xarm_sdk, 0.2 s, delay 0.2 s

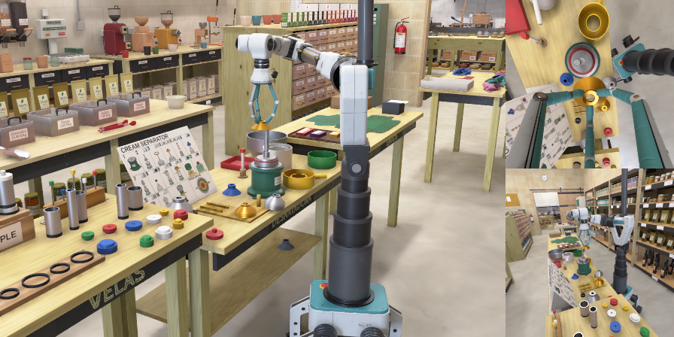R 363 -164 323, 0 0 -100, -45 89 0, 28, tips 0 -19 199, 18 11 199, -18 10 199. Base. Camera 128 1944 773, 12 -95 -29, -99 -13 0
arm.set_servo_cartesian([362.7, -164.0, 322.6, 179.8, 0.2, -153.4])
arm.set_gripper_position(134)
arm.move_thumb(0.0, -19.2, 199.4)
arm.move_index(17.6, 11.1, 199.0)
arm.move_middle(-17.7, 10.4, 199.0)
base.move(0.0, 0.0, 0.0)

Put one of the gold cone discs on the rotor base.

arm.set_servo_cartesian([349.5, -237.5, 303.1, 180.0, -0.2, -153.4])
arm.set_gripper_position(61)
arm.move_thumb(0.0, -13.3, 197.3)
arm.move_index(9.8, 6.0, 196.9)
arm.move_middle(-10.2, 6.1, 196.9)
base.move(0.0, 0.1, 0.0)
